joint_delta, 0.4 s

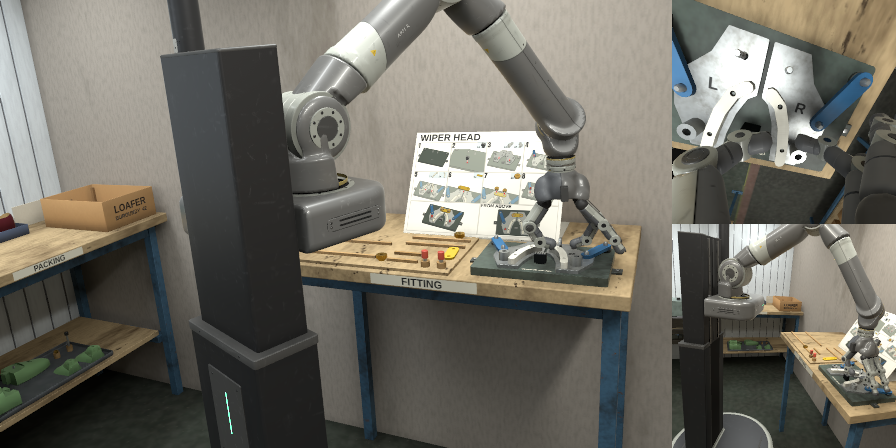R joints 4 48 -14 98 6 40 16, 618 -148 57, 2 -3 -100, 61 -79 4, 27, tips 0 -26 158, 30 114 166, 0 24 160, -30 111 167. Torso joints 852. Base. Camera -561 -864 523, 59 76 -27, 77 -63 -9

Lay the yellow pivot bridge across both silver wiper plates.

R494450544559453465393502t500498500i500511491m500500500r500514490 B500500500
